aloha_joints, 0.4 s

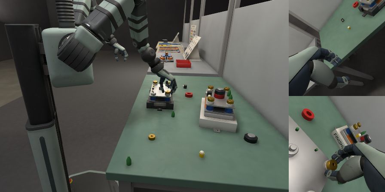R joints 138 -4 35 120 50 4 46, 473 -119 940, -1 -1 -100, 88 -48 0, 28, tips 14 20 105, 20 61 105, 5 60 106, -8 36 48. L joints 163 16 -55 127 -43 -14 -59, 373 389 1016, 0 -1 -100, -94 34 -1, 37, tips 12 -15 105, 20 -64 105, 5 -64 105, -8 -34 55. Torso joints 723. Base. Camera 53 -863 1248, 34 86 -37, 93 -37 1
[2.842, 0.272, -0.952, 2.225, -0.749, -0.246, -1.021, 0.46, 0.012, -0.015, 0.105, 0.020, -0.064, 0.105, 0.005, -0.064, 0.105, -0.008, -0.034, 0.055, 2.402, -0.072, 0.618, 2.086, 0.866, 0.069, 0.798, 0.34, 0.014, 0.020, 0.105, 0.020, 0.061, 0.105, 0.005, 0.060, 0.106, -0.008, 0.036, 0.048, 0.723, 0.000, 0.000, 0.000]

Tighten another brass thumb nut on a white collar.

[2.840, 0.276, -0.952, 2.221, -0.749, -0.246, -1.022, 0.46, 0.012, -0.014, 0.105, 0.020, -0.064, 0.105, 0.005, -0.064, 0.105, -0.008, -0.034, 0.054, 2.474, 0.202, 0.337, 2.193, 0.196, 0.298, -0.296, 0.42, 0.013, 0.015, 0.104, 0.020, 0.062, 0.105, 0.005, 0.062, 0.106, -0.008, 0.034, 0.054, 0.723, 0.000, 0.000, 0.000]
